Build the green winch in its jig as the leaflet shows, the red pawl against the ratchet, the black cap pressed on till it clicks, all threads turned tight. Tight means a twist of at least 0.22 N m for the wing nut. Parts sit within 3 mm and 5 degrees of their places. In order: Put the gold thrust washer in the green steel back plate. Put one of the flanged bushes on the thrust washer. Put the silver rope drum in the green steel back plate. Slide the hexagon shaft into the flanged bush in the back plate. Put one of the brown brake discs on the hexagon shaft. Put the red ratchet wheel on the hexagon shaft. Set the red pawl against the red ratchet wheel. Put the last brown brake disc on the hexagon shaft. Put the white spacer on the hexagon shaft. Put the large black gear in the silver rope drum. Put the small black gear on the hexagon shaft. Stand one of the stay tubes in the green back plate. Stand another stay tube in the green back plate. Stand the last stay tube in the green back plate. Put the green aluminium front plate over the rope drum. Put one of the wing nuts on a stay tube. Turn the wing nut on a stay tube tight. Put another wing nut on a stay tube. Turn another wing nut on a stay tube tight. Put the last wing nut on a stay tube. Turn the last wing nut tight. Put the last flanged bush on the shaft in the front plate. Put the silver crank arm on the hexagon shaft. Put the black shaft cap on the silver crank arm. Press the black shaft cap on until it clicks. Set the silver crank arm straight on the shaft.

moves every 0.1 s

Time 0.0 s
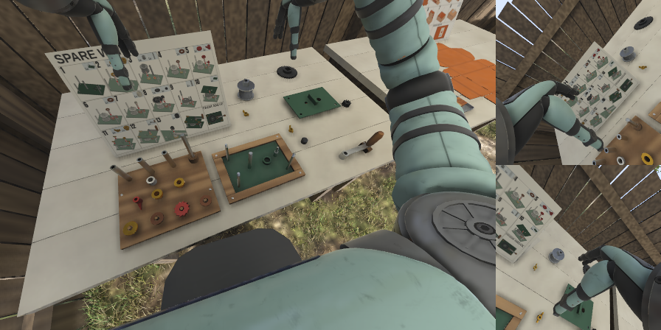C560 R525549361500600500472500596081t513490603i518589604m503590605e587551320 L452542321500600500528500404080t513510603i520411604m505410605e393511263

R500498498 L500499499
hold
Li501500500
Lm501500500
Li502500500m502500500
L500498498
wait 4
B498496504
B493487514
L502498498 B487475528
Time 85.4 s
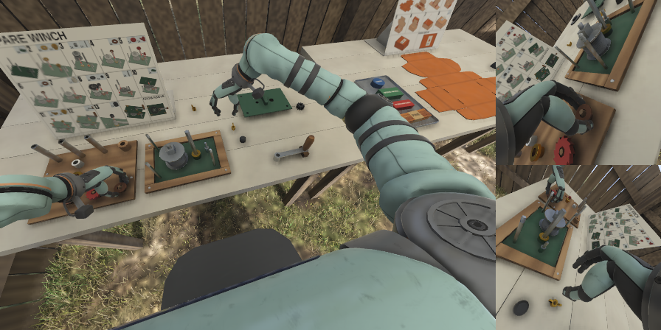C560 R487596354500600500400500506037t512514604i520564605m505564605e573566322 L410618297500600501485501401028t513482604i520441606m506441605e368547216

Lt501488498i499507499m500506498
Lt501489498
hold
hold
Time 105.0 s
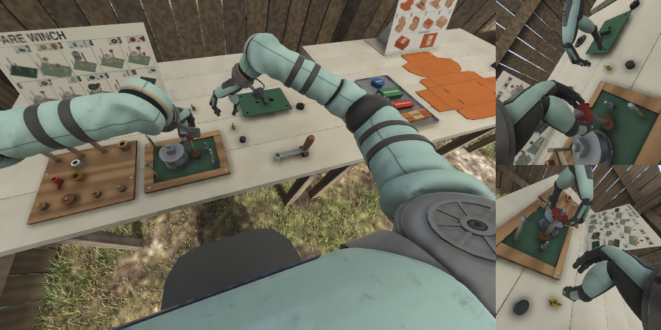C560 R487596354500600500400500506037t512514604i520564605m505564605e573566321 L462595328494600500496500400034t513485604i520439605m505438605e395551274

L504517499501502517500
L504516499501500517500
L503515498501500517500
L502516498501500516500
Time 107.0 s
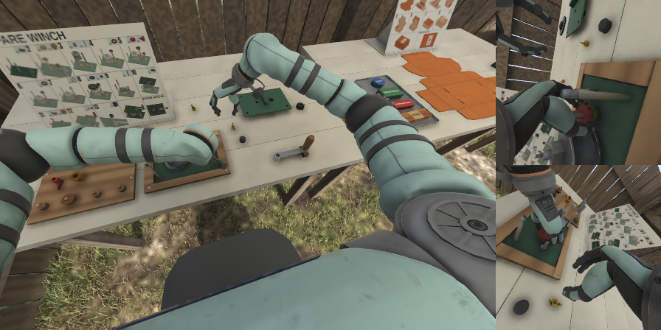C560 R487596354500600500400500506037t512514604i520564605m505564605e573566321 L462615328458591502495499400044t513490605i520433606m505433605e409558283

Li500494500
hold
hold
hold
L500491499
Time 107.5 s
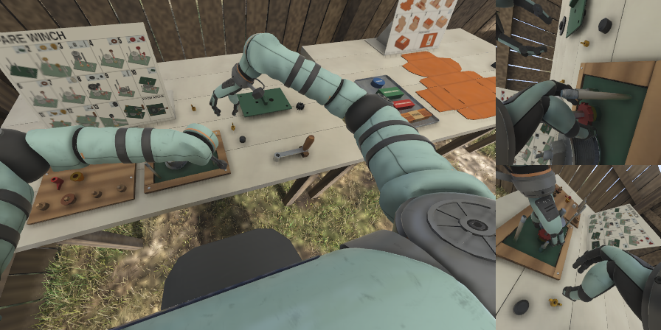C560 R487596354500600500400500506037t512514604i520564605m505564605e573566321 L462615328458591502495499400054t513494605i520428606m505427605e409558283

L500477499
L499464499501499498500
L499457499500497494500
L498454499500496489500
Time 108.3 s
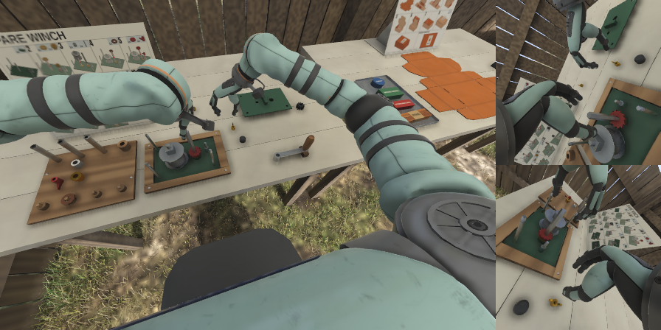C560 R487596354500600500400500506037t512514604i520564605m505564605e573566321 L462585328480598500503500400054t513494605i520428606m505427605e401541279

L496490498
L489497496500500499500
L478499493500501499500
L466499490500502498500
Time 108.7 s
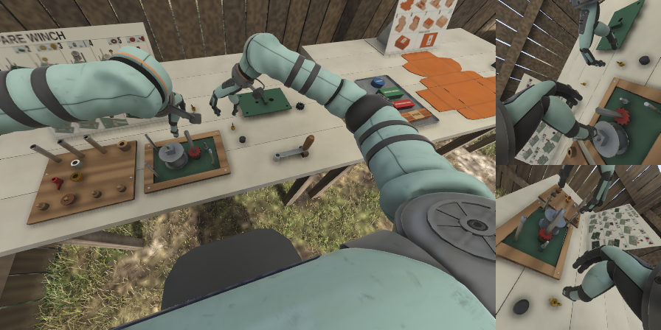C560 R487596354500600500400500506037t512514604i520564605m505564605e573566321 L456582327483599499504500400054t513494605i520428606m505427605e395540275

L456499487500502498500
L450498485500502498500e464510458
L449498485500502498500
L449499485500502497500
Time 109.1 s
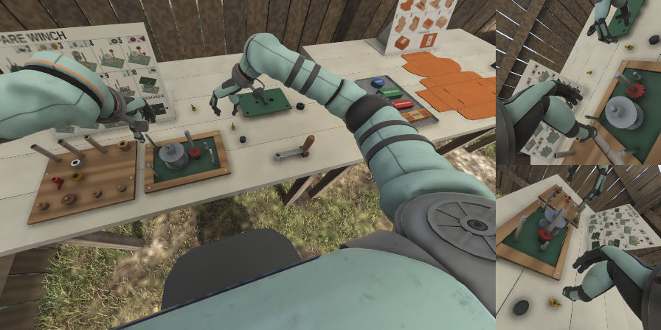C560 R487596354500600500400500506037t512514604i520564605m505564605e573566321 L436582322487599500500500400054t513494605i520428606m505427605e380543257

L449499486499502497500
L450499486499502498500
L450499485500502498500
L449498485500502498500
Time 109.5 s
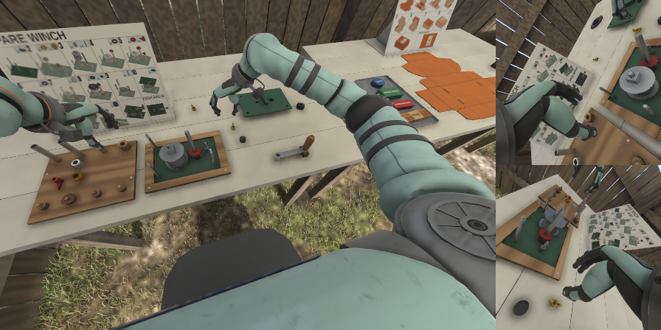C560 R487596354500600500400500506037t512514604i520564605m505564605e573566322 L414583315492600500497500400054t513494605i520428606m505427605e370541233

L449498486500502498500
L450501486500503498500
L450504486500503498500
L452511486500502498500
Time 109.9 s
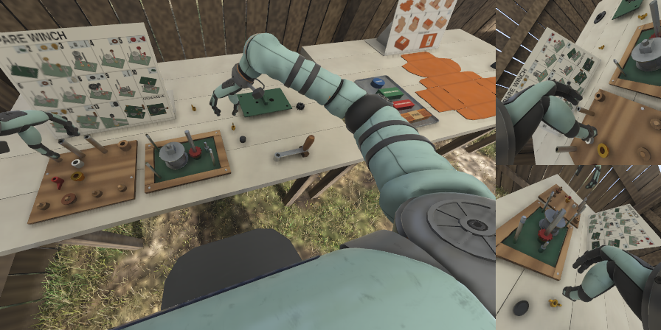C560 R487596354500600500400500506037t512514604i520564605m505564605e573566322 L391584310496600500493500400054t513494605i520428606m505427605e369534216

L455520487500502498500
L459527488499502499500
L461531489499502499500
L465534490500502499500
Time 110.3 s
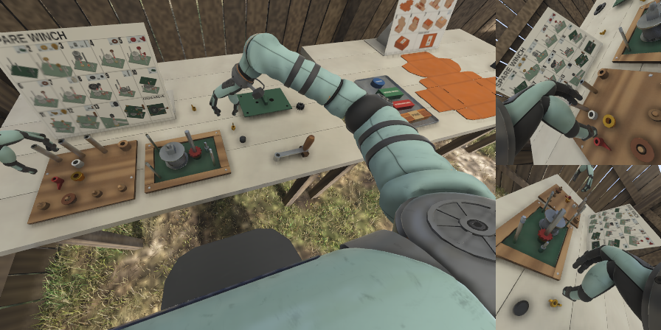C560 R487596354500600500400500506037t512514604i520564605m505564605e573566322 L372595305499600500490500400054t513494605i520428606m505427605e370534210

L470535490500501499500
L479532492500501500500
L488526495
L496516498
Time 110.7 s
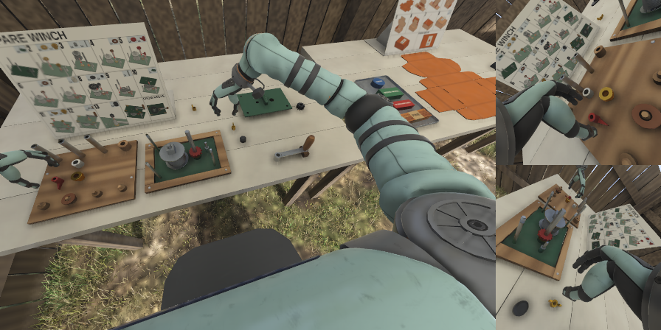C560 R487596354500600500400500506037t512514604i520564605m505564605e574566322 L362610301500600500489500401054t513494605i520428606m505427605e369541211

L500507499500500500500
L502502499
hold
L501499499
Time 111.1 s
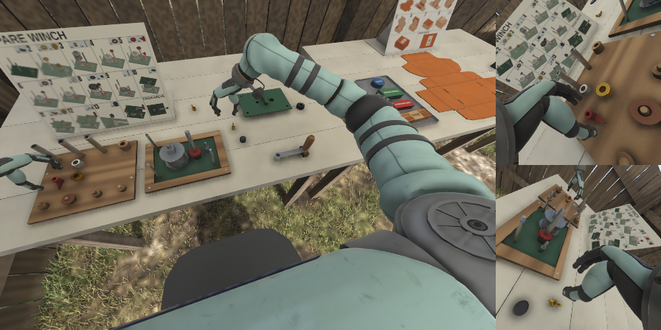C560 R487596354500600500400500506037t512514604i520564605m505564605e573566322 L361613301501600500489500401054t513494605i520428606m505427605e369543211

hold
hold
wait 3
L502497500
hold
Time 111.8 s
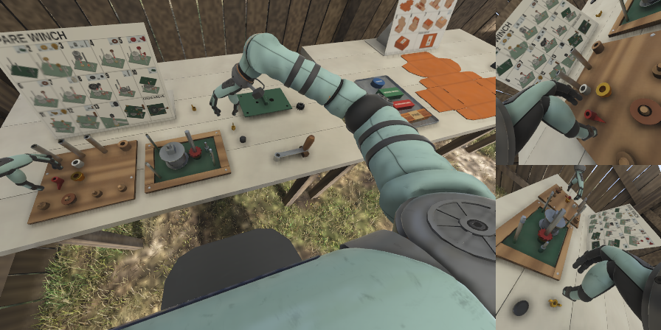C560 R487596354500600500400500506037t512514604i520564605m505564605e573566322 L361613302500600500489500401054t513494605i520428606m505427605e369543211

hold
hold
L501504499500501500500t500495500i500505500m500506500
L501510499500502501500t500489500i500510500m500511500
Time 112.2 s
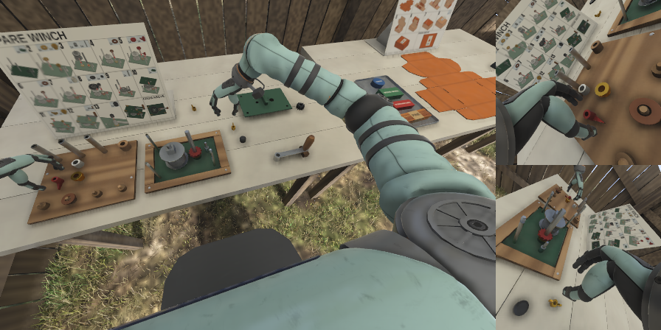C560 R487596354500600500400500506037t512514604i520564605m505564605e573566322 L361614302500600500487500401049t513492605i520430606m505430605e369543211

L501510499t500489500i500511500m500511500
L502506499t500495499i499503499m500503499
L502502499t502478495i499511498m500511497
L501500499t500498500i500502500m500502500
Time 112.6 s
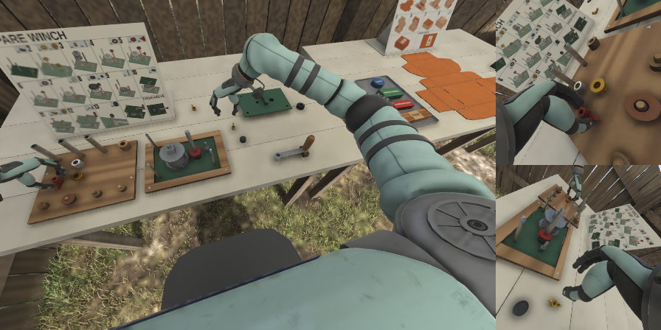C560 R487596354500600500400500506037t512514604i520564605m505564605e573566322 L362617301500600500487500401021t513475603i520441605m505442604e369546212

Lt501486497i499509499m500508499
Lt499508502i500498501m500497502
Lm500497501
hold
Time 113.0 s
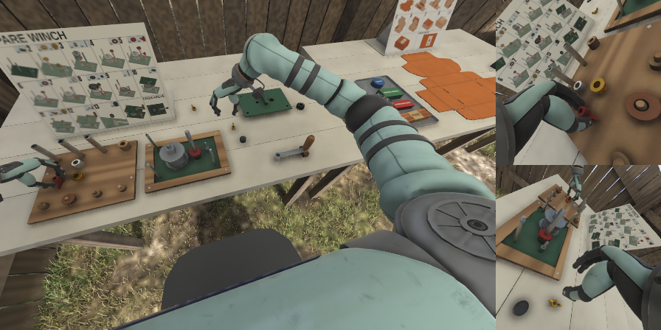C560 R487596354500600500400500506037t512514604i520564605m505564605e573566322 L361618301500600500487500401026t513479605i520441605m505441605e369546212

Lt500498500i501503500m500503500
Lt500494500i500506500m500505500
Lt500493500m500505500
Lt500495500i500506500m500505500
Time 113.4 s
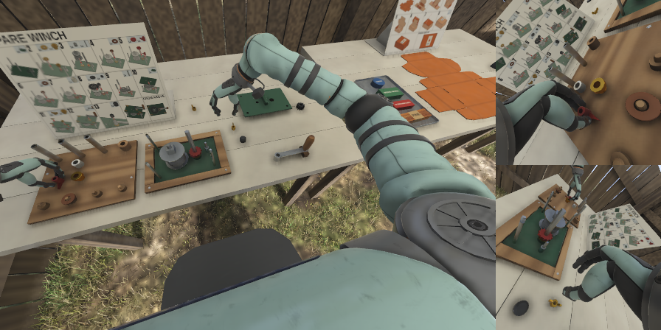C560 R487596354500600500400500506037t512514604i520564605m505564605e573566322 L362617301500600500487500401016t513475605i520446606m505445605e369546212

Lt500495500i500506500m500505500
Lt500495500i500506500m500505500
Lt500500499i500501500m500506500
Lt500496499i500503499m500502499
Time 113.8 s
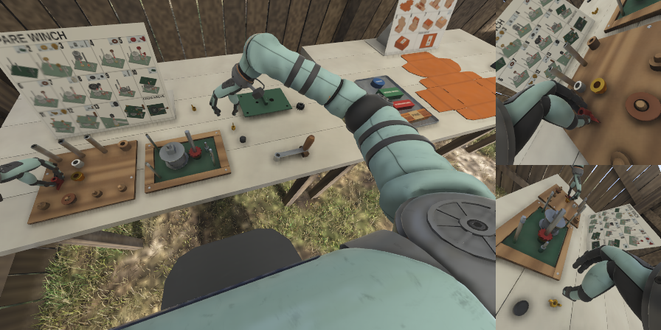C560 R487596354500600500400500506037t512514604i520564605m505564605e573566322 L361617301500600500487500401012t513474605i520450606m505450606e368546212

Lt501491497i499504498m500502498
Lt501489497i499504498
Lm500503498
Lt501492498
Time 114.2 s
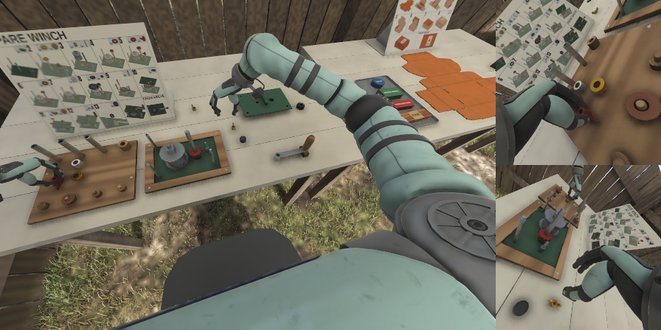C560 R487596354500600500400500506037t512514604i520564605m505564605e573566322 L362618301500600500487500401010t513472604i520450605m505449605e369546212

Lt501492498i499505499
hold
hold
L502494499
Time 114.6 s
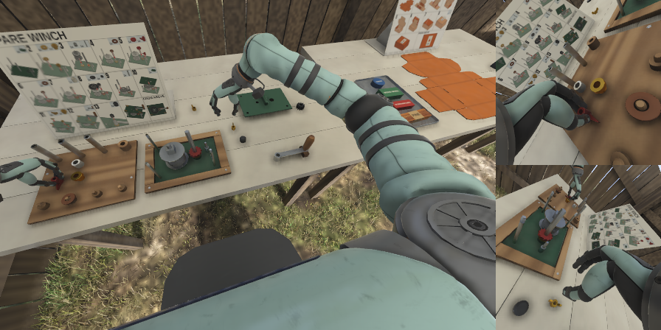C560 R487596354500600500400500506037t512514604i520564605m505564605e573566322 L362617301500600500487500401010t513472605i520450606m505449605e369546212

L502487500
L504475500500501500500
L508464501500504500500t501491497
L516457504500508500500i499505498
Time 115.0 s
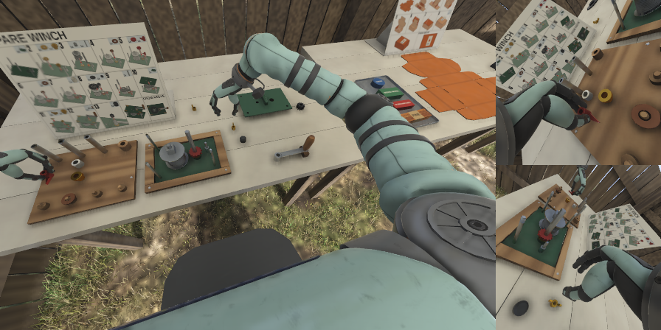C560 R487596354500600500400500506037t512514604i520564605m505564605e574566322 L364606302500600500482500402010t513472604i520450606m505449605e369541211

L523454506500512500500t501490497m500504498
L529454508500515499500t501489497i499506498m500505498
L533457509500517499500e500495511
L535464509500518500500e500497513
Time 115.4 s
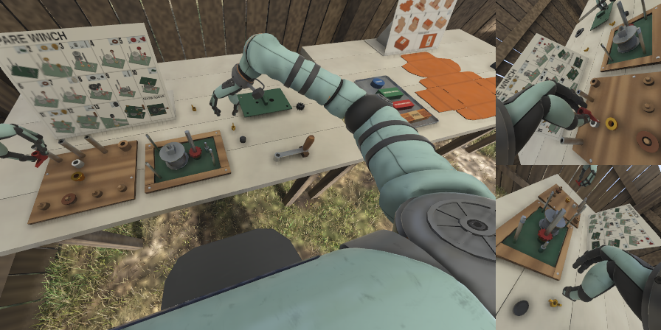C560 R487596354500600500400500506037t512514604i520564605m505564605e573566322 L377587306500600500460500408010t513472604i521450606m505449605e369536212

L536471509500518500500e499504518
L537482510500519499500
L536491510500519499500
L535497509500518500500
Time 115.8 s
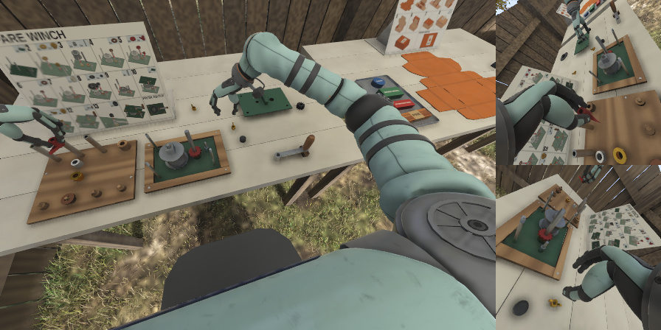C560 R487596354500600500400500506037t512514604i520564605m505564605e573566322 L392581310500600500436500423010t513472604i521450606m505449605e369539220

L535498509500518500500
L536498510500519499500
L536498510500519499500
L536499509500518500500
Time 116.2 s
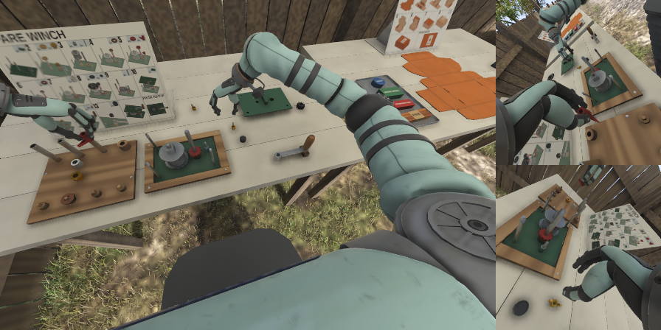C560 R487596354500600500400500506037t512514604i520564605m505564605e573566322 L407581315500600499417500445010t513472604i521450606m505449605e370545232

L535499509501518500500
L536498509501518500500
L536498509500518500500
L535498509500518499500
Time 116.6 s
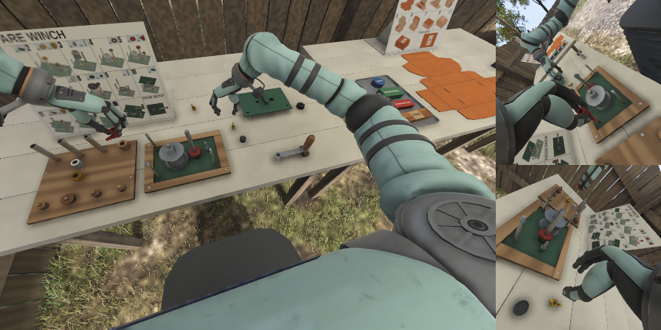C560 R487596354500600500400500506037t512514604i520564605m505564605e573566322 L423581319500600500405500470010t513472604i521450606m505449605e374549246

L535498510500518499500
L536499509500519500500
L536498509501519500500
L535498509501518500500
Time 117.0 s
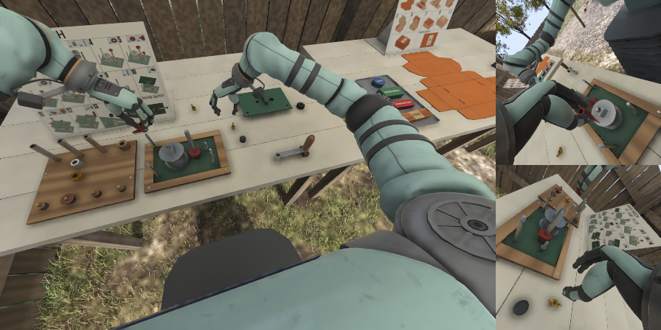C560 R487596354500600500400500506037t512514604i520564605m505564605e573566321 L438581324500600500400500498010t513472604i521450606m505449605e383551261

L535498509500518500500
L536498509500518500500
L535498509501518500500
L535499509501518500500
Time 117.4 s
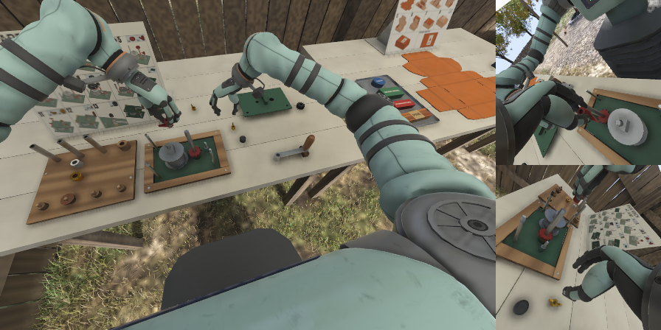C560 R487596354500600500400500506037t512514604i520564605m505564605e573566321 L454581329500600500404500526009t513472604i521450606m505449605e395551274

L535499508500518500500
L532499508500517500500
L528502507501515500500
L521512505501511500500
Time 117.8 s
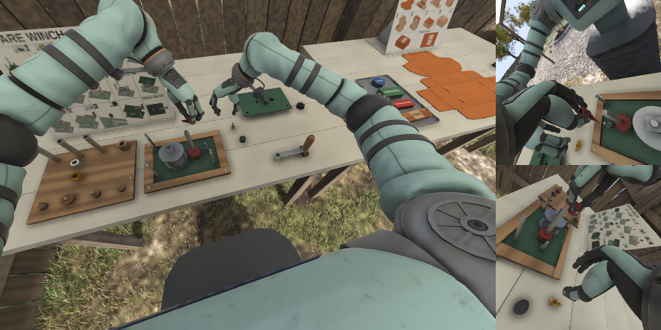C560 R487596354500600500400500506037t512514604i520564605m505564605e573566321 L467582332500600500413500549009t513472604i521450606m505449605e410550284

L513523502501507500500
L506531500
L502535499500501500500
L500532499
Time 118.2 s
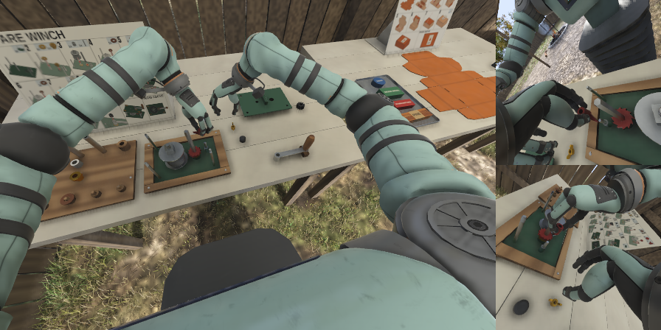C560 R487596354500600500400500506037t512514604i520564605m505564605e573566321 L470597333500600499415500553009t513472604i521450606m505449605e415558286

L500525499t502489497i498507498
L500515498
L500507498501500500500
L500502498
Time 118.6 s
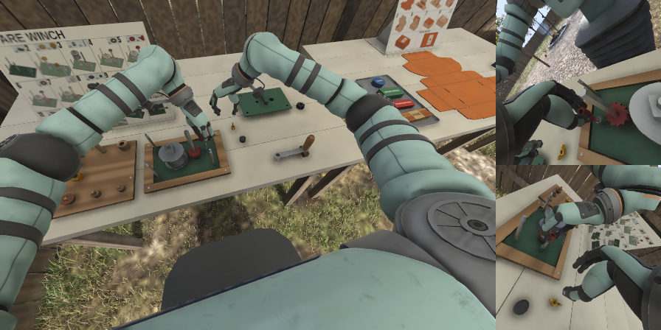C560 R487596354500600500400500506037t512514604i520564605m505564605e573566321 L470603333500600500415500553010t513472605i520450606m505449605e416563285

hold
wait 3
L499498499
L498499498
hold
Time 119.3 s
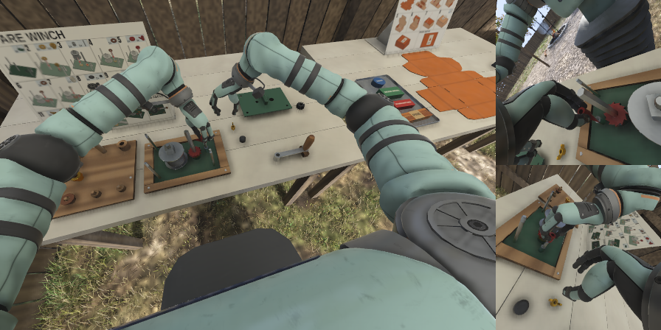C560 R487596354500600500400500506037t512514604i520564605m505564605e573566321 L469604333500600500415500553010t513472605i520450606m505449605e416563285

hold
hold
L500500499
L500503498500499500500
L500503498
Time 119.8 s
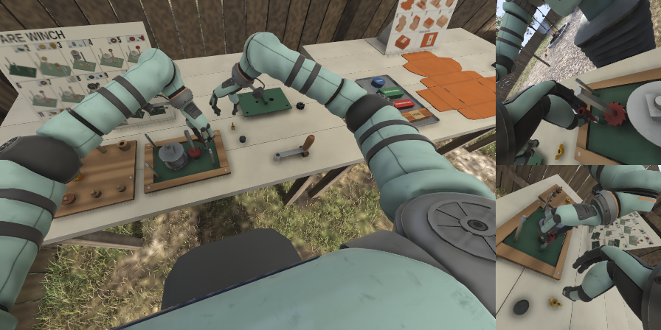C560 R487596354500600500400500506037t512514604i520564605m505564605e573566321 L469605333500600500415500552010t513472605i520450606m505449605e415564285

L499503499
L499503499
L500503498
L500502498
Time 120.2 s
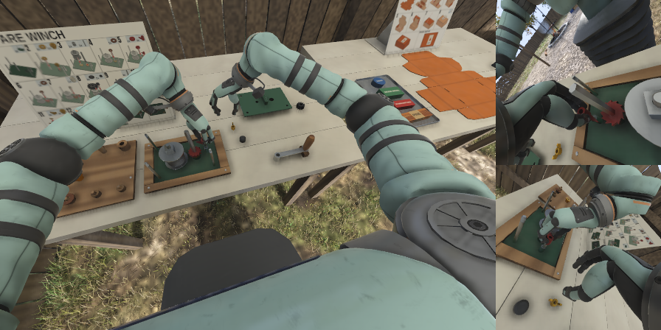C560 R487596354500600500400500506037t512514604i520564605m505564605e573566321 L469607333500600500415500552010t513472605i520450606m505449605e416565284

hold
hold
L500499498
Lm500504499
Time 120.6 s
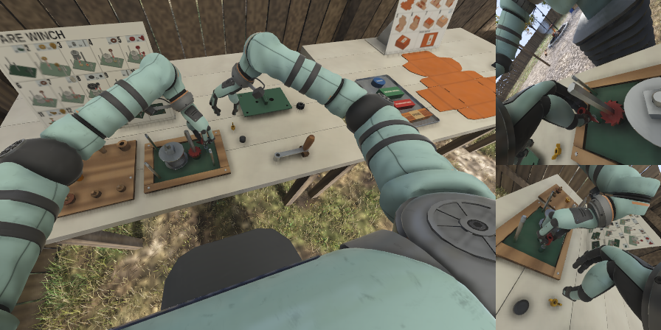C560 R487596354500600500400500506037t512514604i520564605m505564605e573566321 L469607333500600500415500552010t513472605i520450606m505449605e416565284

hold
hold
L500501499
L500504498
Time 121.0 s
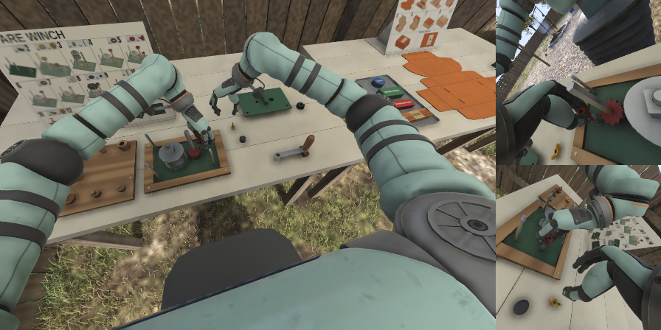C560 R487596354500600500400500506037t512514604i520564605m505564605e573566321 L469608333500600500415500552010t513472605i520450606m505449605e416566284

L500508498
L500510498
L500508498
L500504498
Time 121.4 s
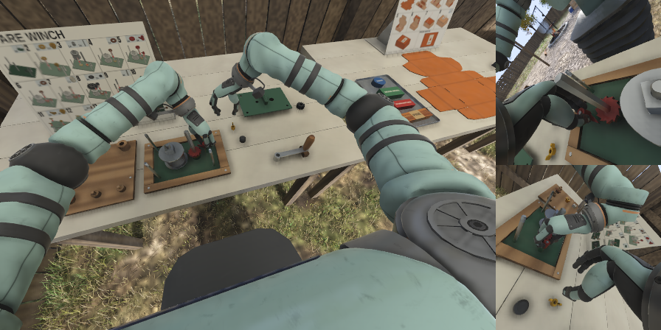C560 R487596354500600500400500506037t512514604i520564605m505564605e573566321 L469612333500600500415500552010t513472605i520451606m505449605e417568284

L500501497500495500500
L500499497500490500500e492500496
L499498498500488500500t502488496i500504498
L500498498500487500500
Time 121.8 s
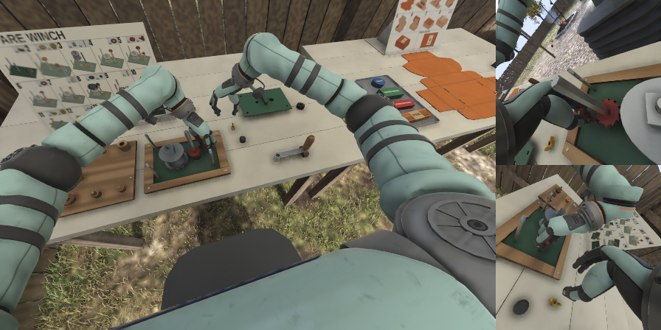C560 R487596354500600500400500506037t512514604i520564605m505564605e573566321 L469612333500600500408500540009t512473605i520452605m505449605e414569282

L500498498500491500500
L500498498500496499500
hold
hold
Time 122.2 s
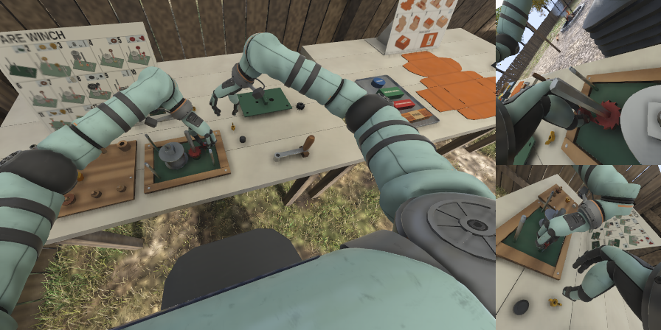C560 R487596354500600500400500506037t512514604i520564605m505564605e573566321 L469612333500600500406500534009t512472605i521452605m505449605e412569281

L500498497501495500500
L500498497500491500500
L500498498500493500500
hold
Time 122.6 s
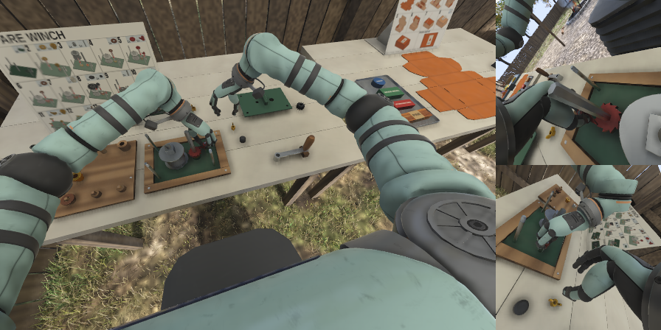C560 R487596354500600500400500506037t512514604i520564605m505564605e573566321 L469612333500600500403500525009t512472605i520452605m505448606e410570280

L500498498500499500500
hold
hold
L500498498500497500500
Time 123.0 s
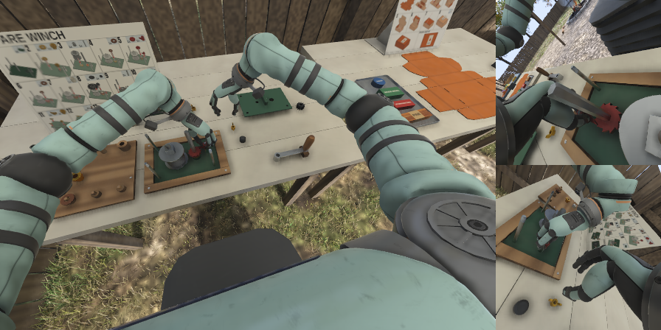C560 R487596354500600500400500506037t512514604i520564605m505564605e573566321 L469612333500600500403500524009t512472605i520452605m505448606e409570280

L500498498500494500500
L500498498500495500500t503488496i499503499m499505498
hold
hold
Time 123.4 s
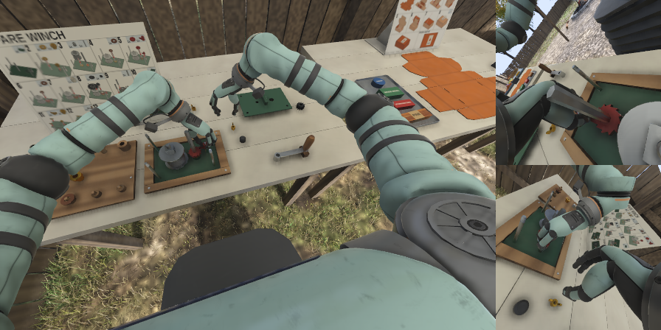C560 R487596354500600500400500506037t512514604i520564605m505564605e573566321 L469612333500600500402500519009t513472604i520452605m505448606e408570279

Lt502491497i499503499m500504498
Lt500497500i500501500m500501500
Lt499501500i500499500m500499500
Lt499501500i500499500m500499500
Lt500502500i500498500m500498500
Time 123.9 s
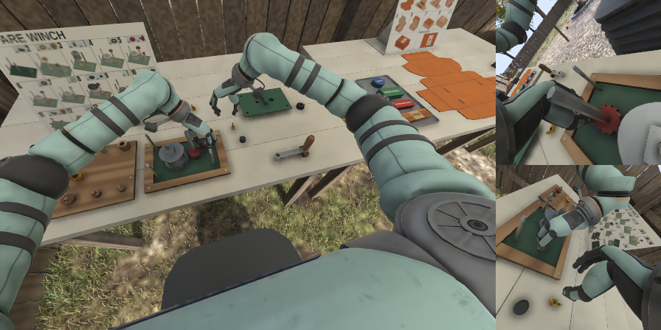C560 R487596354500600500400500506037t512514604i520564605m505564605e573566321 L469612333500600500402500519012t513474605i520451605m504447606e408570279

Lt500502500i500497500m500497500
Lt500505500i500493500m500494500
Lt500510499i500488500m501490499
Lt500513499i500486500m501488499
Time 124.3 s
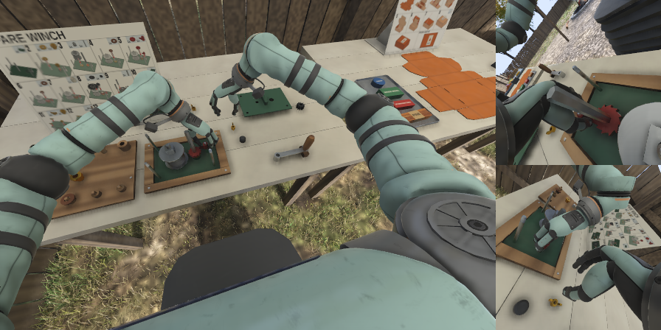C560 R487596354500600500400500506037t512514604i520564605m505564605e573566321 L469612333500600500402500519028t513481604i520441605m505439605e408570279

Lt500510500i500489500
hold
hold
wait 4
L500497499
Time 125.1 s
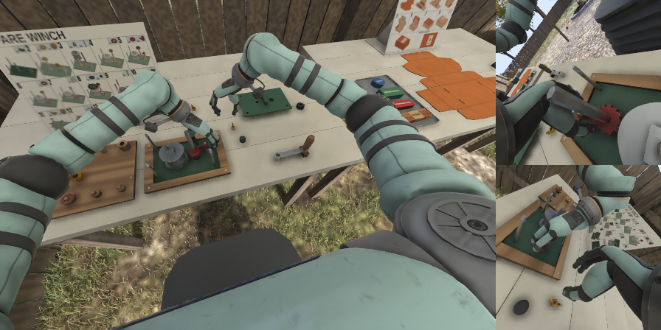C560 R487596354500600500400500506037t512514604i520564605m505564605e573566321 L469612333500600500402500519044t513489605i520433605m505432605e408570279

L500493499
L500488498
L500484498
L499482499500499500500
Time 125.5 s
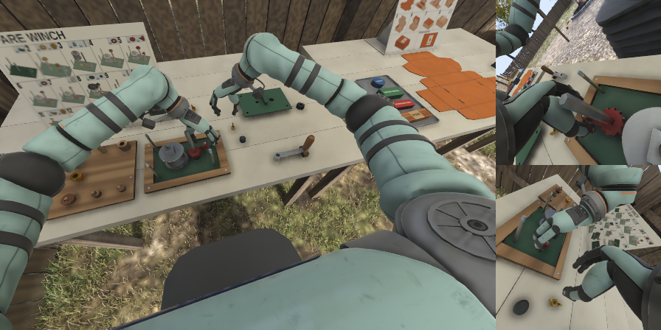C560 R487596354500600500400500506037t512514604i520564605m505564605e573566321 L469608333500600500402500519044t513489605i520433605m505432605e407568279

L496488502500497500500
L492495504500496500500
L483498508500491500500
L475499513500487500500
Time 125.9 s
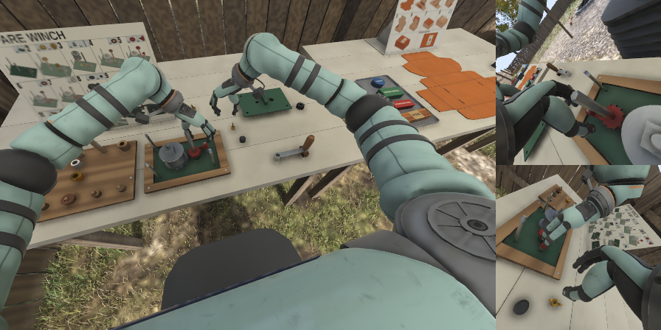C560 R487596354500600500400500506037t512514604i520564605m505564605e573566321 L465605335500600500401500511044t513489605i520433605m505432605e405566279

L469499514501484500500
L467498514501482500500
L466498512500481500500
L466499510500481500500
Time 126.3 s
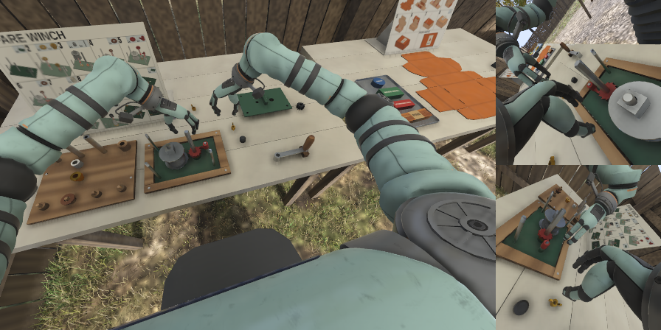C560 R487596354500600500400500506037t512514604i520564605m505564605e573566321 L451605342500600500401500484044t513489605i520433605m505432605e399566274

L467499507500481500500
L468498504500482500500
L469499502500482501500
L470499500501481501500
